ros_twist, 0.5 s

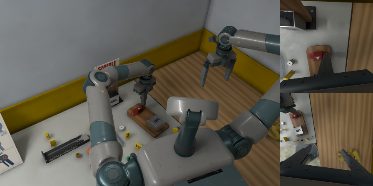R 448 -404 310, 0 0 -100, 0 -100 0, 128. L 642 -120 59, 0 0 -100, 43 -90 0, 0. Base. Camera -397 372 1239, 66 -30 -69, -37 -93 5

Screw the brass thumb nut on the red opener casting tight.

right_twist: {linear: {x: 0.000, y: 0.000, z: 0.000}, angular: {x: 0.00, y: 0.00, z: 0.00}}
right_gripper: {position: 0.128}
left_twist: {linear: {x: -0.002, y: 0.000, z: -0.001}, angular: {x: -0.01, y: 0.00, z: 1.94}}
left_gripper: {position: 0.000}
cmd_vel: {linear: {x: 0.000, y: 0.000}, angular: {z: 0.000}}
